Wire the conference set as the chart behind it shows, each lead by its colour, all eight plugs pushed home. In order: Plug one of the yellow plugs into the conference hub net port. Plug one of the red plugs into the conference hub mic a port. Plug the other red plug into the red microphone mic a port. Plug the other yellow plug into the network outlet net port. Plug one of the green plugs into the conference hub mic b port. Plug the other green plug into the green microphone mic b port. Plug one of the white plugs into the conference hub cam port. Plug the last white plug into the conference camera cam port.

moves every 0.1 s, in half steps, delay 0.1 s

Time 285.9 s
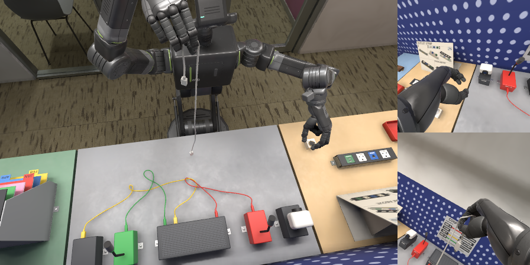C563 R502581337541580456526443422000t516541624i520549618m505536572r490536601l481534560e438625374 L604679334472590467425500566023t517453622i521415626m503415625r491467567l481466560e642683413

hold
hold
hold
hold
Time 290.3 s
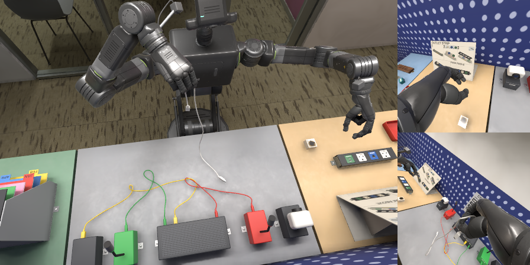C563 R499629351529595489559473424000t516541624i520549618m505536572r490536601l481534560e420649363 L645679346472590467425500566023t517453622i521415626m503415625r491467567l481466560e648683441

R537552537505488515500
R549554530505488513500
R558556522505488513500
R561554516504488511500
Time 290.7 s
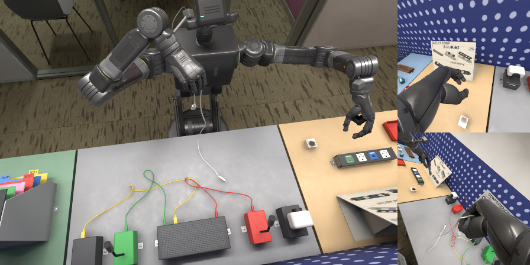C563 R505640359520598494567482428000t516541624i520549618m505536572r490536601l481534560e422649362 L645679346472590467425500566023t517453622i521415626m503415625r491467567l481466560e648683441

R560554514504488511500
R558554512502488510500
R559556510502488510500
R560556506500490508500
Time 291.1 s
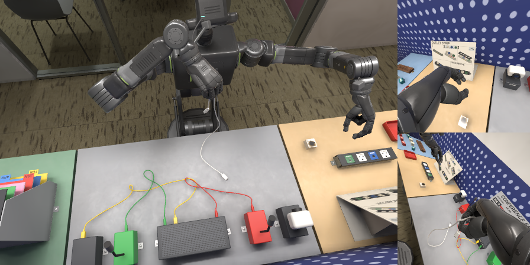C563 R519652363511599499574491434000t516541624i520549618m505536572r490536601l481534560e432650357 L645679346472590467425500566023t517453622i521415626m503415625r491467567l481466560e648683441

R562556503500490508500
R562556501499490506500
R560556502499492506500
R560558502499492506500
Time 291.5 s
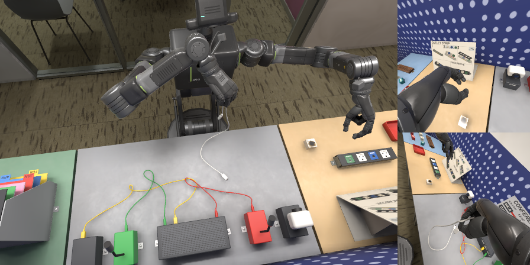C563 R531664364505600500579496439000t516541624i520549618m505536572r490536601l481534560e442652354 L645679346472590467425500566023t517453622i521415626m503415625r491467567l481466560e648683441

R558554502499492506500
R551548501501492504500
R539536500501494504500
R520522500
